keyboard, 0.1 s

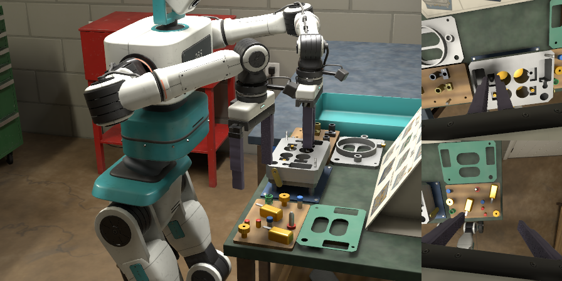R 69 625 1341, 0 100 0, -50 0 -87, 128. L 233 695 1659, 0 100 0, -32 0 -95, 16. Base. Camera 794, -1 38 92, 100 4 0

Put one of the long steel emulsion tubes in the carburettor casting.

L> z7
